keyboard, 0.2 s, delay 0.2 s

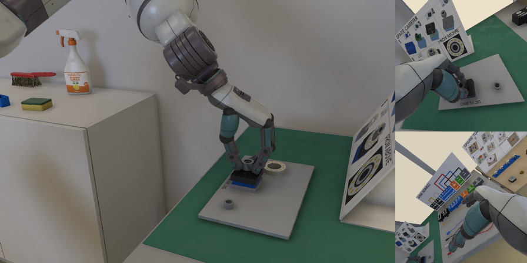R -282 123 81, 65 36 67, 56 36 -74, 119, tips 21 -14 152, 30 130 154, 6 130 155. L 91 343 688, -1 100 2, -99 -1 15, 12, tips 26 -41 153, 35 -78 155, 8 -69 153. Camera 406, -1 37 93, 100 4 0

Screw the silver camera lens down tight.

R> s1 L> s1 e6 x11 thumb -1 0 0 middle 0 -1 0
